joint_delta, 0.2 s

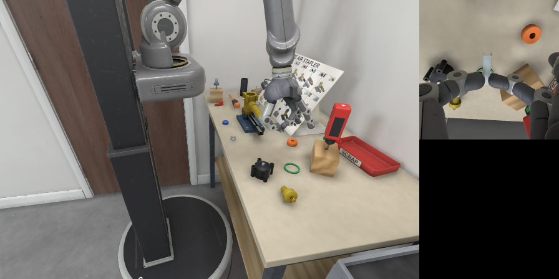R joints -1 28 -19 139 4 8 -27, 410 -146 932, 8 -17 -98, 100 7 7, 4, tips 0 -18 158, 30 95 176, 0 9 160, -30 98 175. Torso joints 861. Base. Camera 2 -681 1295, 23 81 -54, 96 -28 -1

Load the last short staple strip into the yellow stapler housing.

R464556491519562426582496t500506497i500500500m500491495r500500500 B500500500
